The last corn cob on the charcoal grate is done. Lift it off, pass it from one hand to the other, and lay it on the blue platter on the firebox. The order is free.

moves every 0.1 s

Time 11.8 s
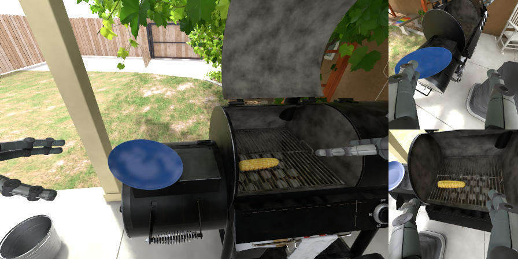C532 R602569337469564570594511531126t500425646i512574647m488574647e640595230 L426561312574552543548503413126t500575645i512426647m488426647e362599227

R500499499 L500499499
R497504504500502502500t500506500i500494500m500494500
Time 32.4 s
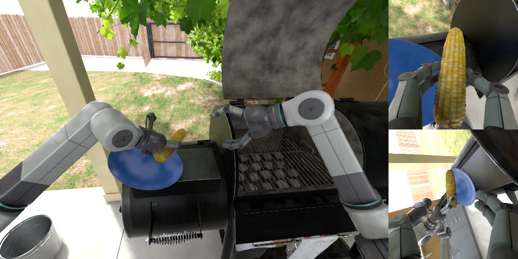C532 R524566358425552541546586477084t500449645i512550647m488550647e609604285 L477589364537569562592479468039t500528645i512472646m488473646e386589280

R517488498 L461508510502486512500
R506494499 L462508510502486512500
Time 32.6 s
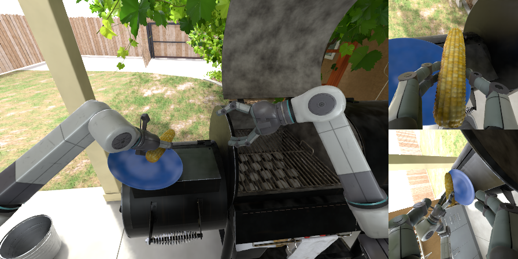C532 R527564358425552541546586477084t500449645i512550647m488550647e610604285 L469592367524571566597488477039t500528645i512472646m488473646e384588279

L463509510502486512500
L463513510502486512500
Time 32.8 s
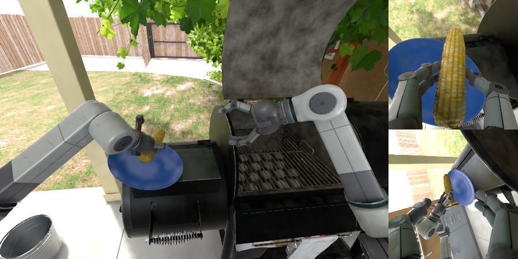C532 R527564358425552541546586477084t500449645i512550647m488550647e611603285 L460594370511571569599497488039t500528645i512472646m488473646e382586279

R499499498 L469518508502487511500
L475524506502487512500
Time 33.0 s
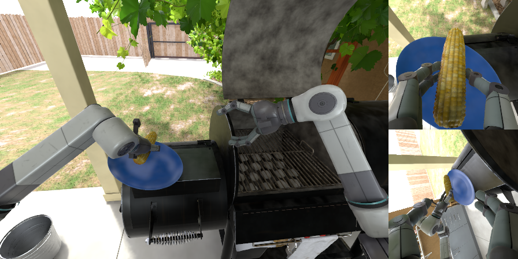C532 R527564358425552540546586477084t500449645i512550647m488550647e611603285 L454599372498571571600506498039t500528645i512472646m488473646e381585278

L483525504502488510500
L493520501501491507500
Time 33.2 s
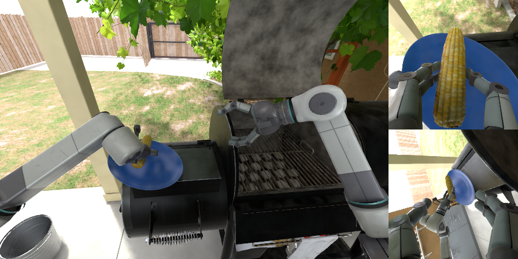C532 R527564358425552541546586477084t500449645i512550647m488550647e611603285 L451604373489570571599511504039t500528645i512472646m488473646e382586278

L498513499501495505500
hold
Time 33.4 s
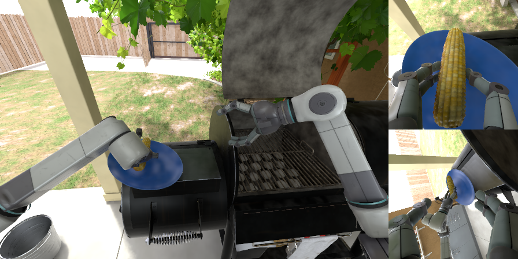C532 R527564358425552541546586477084t500449645i512550647m488550647e610603285 L450608373483568571598516509039t500528645i512472646m488473646e383587279

hold
hold
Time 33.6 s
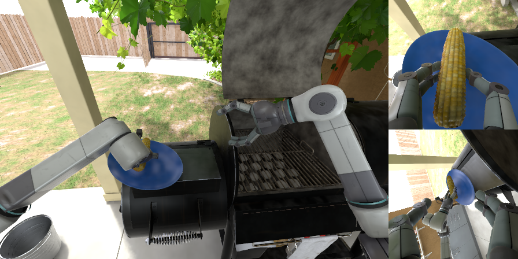C532 R527564358425552541546586477084t500449645i512550647m488550647e611603285 L450608373483568571598516509039t500528645i512472646m488473646e383587279

hold
hold
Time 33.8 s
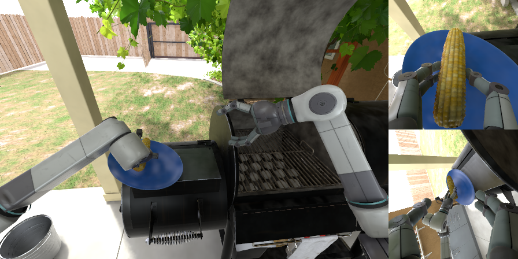C532 R527564358425552541546586477084t500449645i512550647m488550647e611603285 L450608373483568571598516509039t500528645i512472646m488473646e383587279

hold
hold
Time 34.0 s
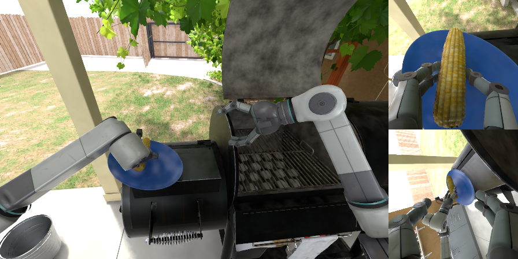C532 R527564358425552541546586477084t500449645i512550647m488550647e611603285 L450608373483568571598516509039t500528645i512472646m488473646e383587279

L500507498500498500500
L500516497501497500500
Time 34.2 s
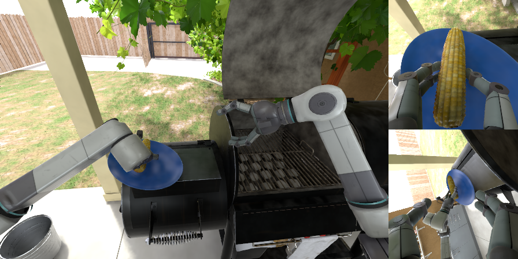C532 R527564358425552541546586477084t500449645i512550647m488550647e611603285 L450610372481569570598516511039t500528645i512472646m488473646e384587279

L501519497502497500500
L500517498502497500500
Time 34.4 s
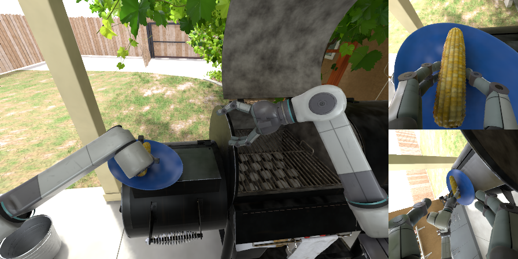C532 R527564358425552541546586477084t500449645i512550647m488550647e611603285 L450614372480568571598515512039t500528645i512472646m488473646e384589278

L500512498
L500507498
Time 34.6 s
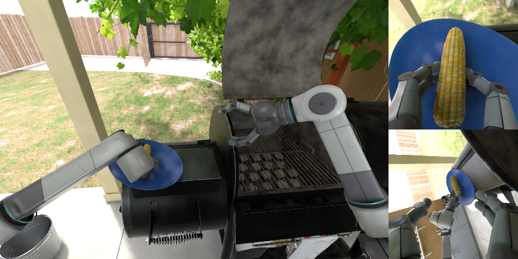C532 R527564358425552541546586477084t500449645i512550647m488550647e611603285 L450617372479567571598515514039t500528645i512472646m488473646e384591278

L500502499
hold
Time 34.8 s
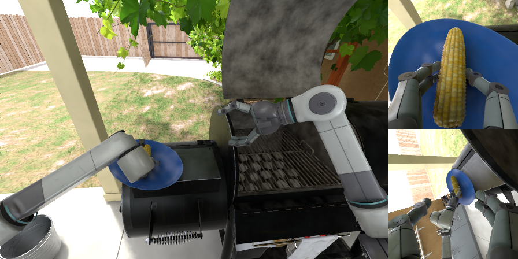C532 R527564358425552541546586477084t500449645i512550647m488550647e610603285 L450617372479567572598515514039t500528645i512472646m488473646e384591278

hold
Lt500481494i500516495m500514496
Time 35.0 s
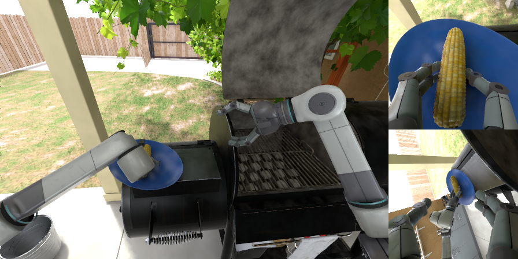C532 R527564358425552541546586477084t500449645i512550647m488550647e610603285 L450617373479567572598515514039t500528645i512472646m488473646e384591278

Lt500494499i500506499m500505499
R499498499 Lt500501500i500499500m500499500
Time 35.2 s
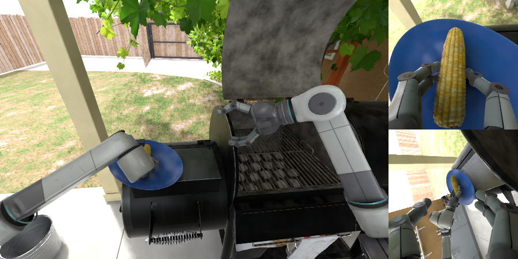C532 R527564358425552541546586477084t500449645i512550647m488550647e610603285 L450617373479567571598515514040t500529645i512471646m488472646e384591278

Lt500501500i500499500m500499500
Lt500502500i500498500m500499500
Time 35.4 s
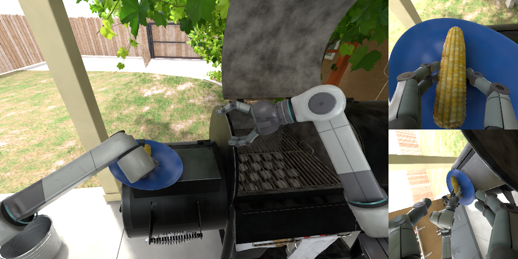C532 R526564358425552541546586477084t500449645i512550647m488550647e610603285 L450618372479567571598515514042t500530645i512470647m488471646e384591278

Lm500499500
Lt500503500i500498500m500497500
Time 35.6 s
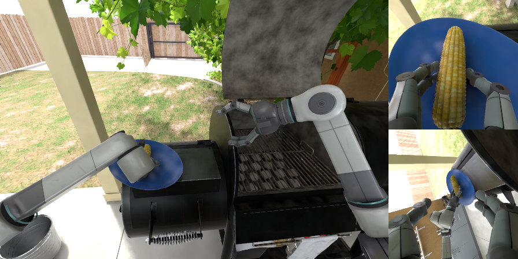C532 R526564358425552541546586477084t500449645i512550647m488550647e610603285 L450618372479567571598515514043t500530645i512469647m488471646e384591278

Lt500506500i500496500m500495500
L500498499i500498500m500497500
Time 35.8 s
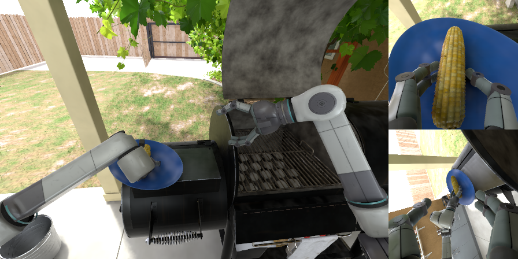C532 R526564358425552541546586477084t500449645i512550647m488550647e610603285 L450618372479567571598515514048t500532645i512467647m488468646e384591278

L500496499t500510501i500495500m500494500
L500495499t500507501i500498500m500497500
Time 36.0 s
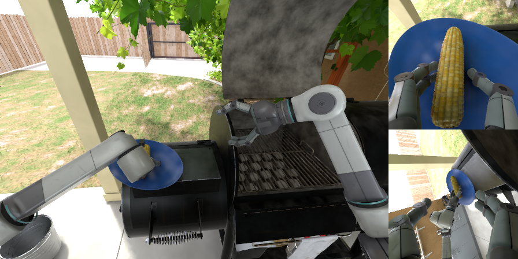C532 R526564358425552541546586477084t500449645i512550647m488550647e610603285 L450617372479567571598515514055t500538645i512465647m488466646e384591278

L499490499t500509500i500493500m500492500
L499483498t500510500i500488500m500488500
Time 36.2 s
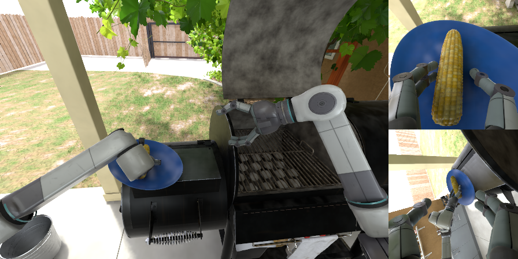C532 R526564358425552541546586477084t500449645i512550647m488550647e610603285 L450615372479567571598515514063t500542645i512462647m488462646e384590278

L497474497i500488500m500488500e500494503
L493466495i500492500e498491502
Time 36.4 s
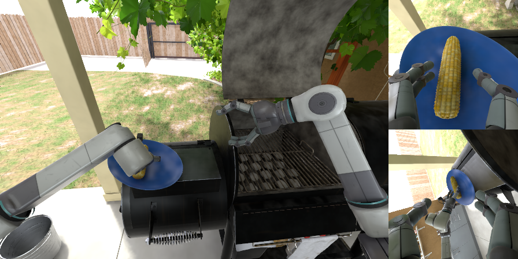C532 R526564358425552541546586477084t500449645i512550647m488550647e610603285 L449609372479567571598515514077t500548645i512454647m488454646e384589279

L485459491
L478457487
